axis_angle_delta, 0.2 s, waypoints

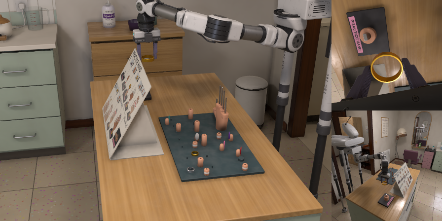R 766 -259 195, -1 1 -100, -100 7 1, 58. Base. Camera 1308 1527 825, -30 -85 -43, -94 33 0

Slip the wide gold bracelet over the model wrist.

position: 3.0 -3.9 -3.8; rotation: -0.03 -0.11 -0.99 4.2; gripper: 4.8
